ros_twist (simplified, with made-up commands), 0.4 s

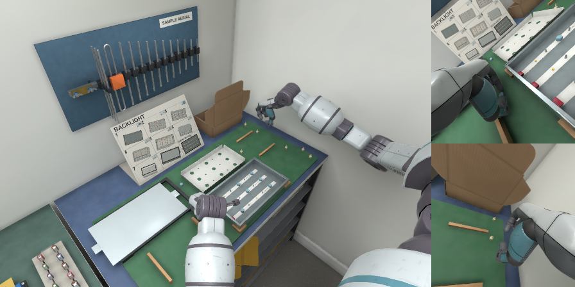R 771 -560 951, 0 0 -100, 94 -34 0, 16, tips 24 33 133, 26 83 135, 9 54 93. L 620 46 861, 0 -1 -100, -96 27 0, 6, tips 24 -39 133, 26 -77 135, 9 -55 93. Base. Camera 162 448 1783, 52 -54 -65, -71 -70 1

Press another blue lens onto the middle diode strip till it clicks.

right_twist: {linear: {x: 0.000, y: 0.000, z: 0.000}, angular: {x: 0.00, y: 0.00, z: 0.00}}
right_gripper: {position: 0.016}
right_thumb: {thumb_x: 0.000, thumb_y: 0.000, thumb_z: 0.000}
right_index: {index_x: 0.000, index_y: 0.000, index_z: 0.000}
right_middle: {middle_x: 0.000, middle_y: 0.000, middle_z: 0.000}
left_twist: {linear: {x: 0.000, y: 0.000, z: 0.000}, angular: {x: 0.00, y: 0.00, z: 0.00}}
left_gripper: {position: 0.000}
left_thumb: {thumb_x: 0.000, thumb_y: -0.002, thumb_z: 0.002}
left_index: {index_x: 0.003, index_y: 0.013, index_z: 0.000}
left_middle: {middle_x: 0.000, middle_y: 0.000, middle_z: 0.000}
cmd_vel: {linear: {x: 0.000, y: 0.000}, angular: {z: 0.000}}
